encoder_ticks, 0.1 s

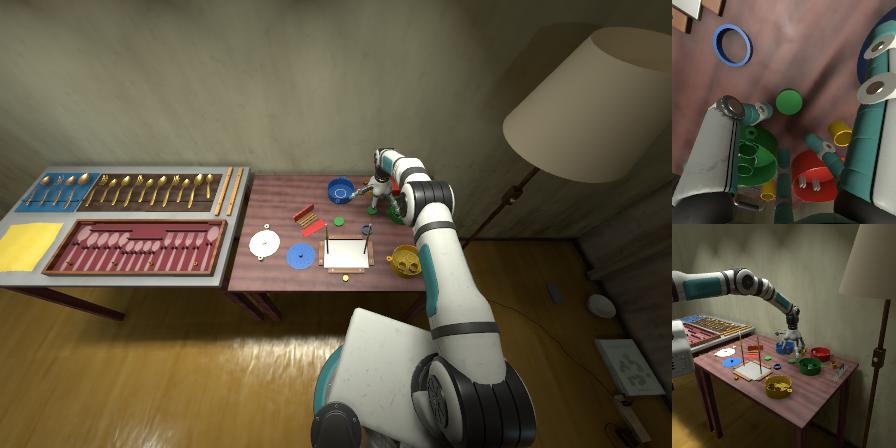R joints -22 80 44 -1 56 26, 724 259 81, 0 -2 -100, 100 -7 0, 55, tips 0 -35 147, 112 -37 129, 21 29 147, -21 29 146, -112 -37 130. Torso joints 775. Base. Camera 10 211 968, 51 17 -84, 32 -95 0
1803,2954,2551,2037,2689,2346,55,0,-35,147,112,-37,129,21,29,147,-21,29,146,-112,-37,130,775,0,0,2048

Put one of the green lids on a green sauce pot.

1796,3005,2502,2050,2682,2408,55,0,-35,147,112,-36,130,21,29,147,-21,29,146,-114,-37,128,775,0,0,2048
